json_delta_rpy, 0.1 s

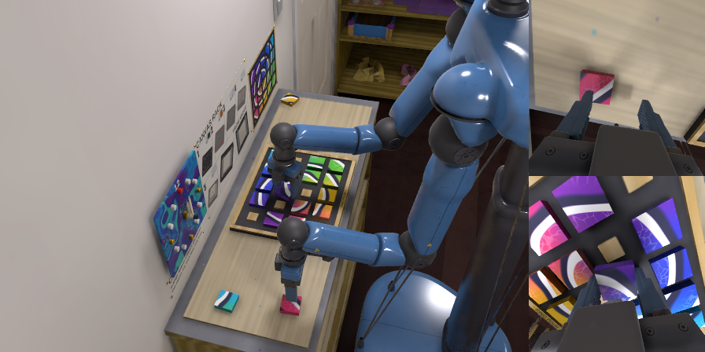R 518 -2 59, 0 0 -100, 96 -29 0, 50. L 401 328 59, 0 -1 -100, 10 -99 1, 67. Base. Camera 162 1114 1299, 25 -66 -71, -95 -30 -6

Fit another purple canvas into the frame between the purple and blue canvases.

{"right": {"position": {"x": 2.9, "y": 10.0, "z": 0.2}, "rotation": {"roll": -0.2, "pitch": 0.1, "yaw": 4.6}, "grip": 0.47}, "left": {"position": {"x": 0.4, "y": 9.5, "z": 0.2}}}
